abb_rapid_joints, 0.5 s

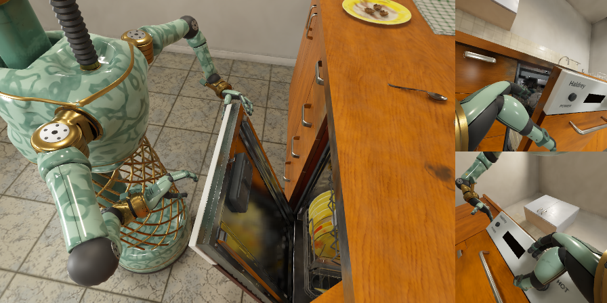R joints 82 51 10 137 -90 88 -61, 279 -102 703, 70 45 -55, 35 46 82, 48, tips 13 9 105, 18 70 105, 4 70 105. L joints 83 72 32 89 58 -66 -114, 358 223 682, 18 -91 -37, -89 0 -46, 81, tips 13 10 103, 18 -89 104, 3 -89 105. Torso joints 477. Camera 433 -452 1303, -9 63 -77, 98 18 3
T_ROB_R: MoveAbsJ [82.2,51.1,10.2,136.5,-90.0,88.4,-60.8], vmax, fine, tool0;
T_ROB_R: g_MoveTo 48.3;
T_ROB_R: Set_thumb [12.8,8.8,104.6];
T_ROB_R: Set_index [17.7,69.5,105.3];
T_ROB_R: Set_middle [3.5,69.9,105.1];
T_ROB_L: MoveAbsJ [82.7,71.6,32.3,89.2,58.1,-66.4,-114.2], vmax, fine, tool0;
T_ROB_L: g_MoveTo 80.6;
T_ROB_L: Set_thumb [12.7,10.3,103.3];
T_ROB_L: Set_index [17.8,-89.0,104.3];
T_ROB_L: Set_middle [3.4,-89.5,105.3];
Set_torso [477.0];

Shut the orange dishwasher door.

T_ROB_R: MoveAbsJ [84.5,47.3,16.3,133.5,-80.5,85.8,-60.6], vmax, fine, tool0;
T_ROB_R: Set_thumb [12.8,8.7,104.6];
T_ROB_R: Set_index [17.7,69.6,105.6];
T_ROB_R: Set_middle [3.5,69.7,104.8];
T_ROB_L: MoveAbsJ [82.1,71.2,32.4,88.8,58.4,-66.8,-114.4], vmax, fine, tool0;
